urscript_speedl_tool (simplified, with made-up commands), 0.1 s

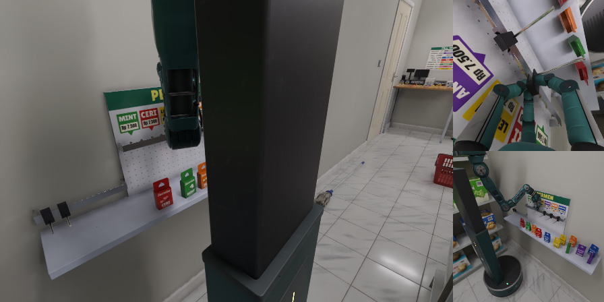R -216 237 877, -20 96 20, -29 14 -95, 7, tips 0 -5 153, 19 11 152, -7 4 152. Base. Camera 508, -1 38 92, 100 3 0

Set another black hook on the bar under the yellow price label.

speedl(in_tool([0.000, 0.000, 0.000, 0.00, 0.00, 0.00]), a=5)
rq_move(255)
set_thumb([0.000, 0.000, 0.000])
set_index([0.000, 0.000, 0.000])
set_middle([0.000, 0.000, 0.000])
set_base([0.000, 0.000, 0.00])
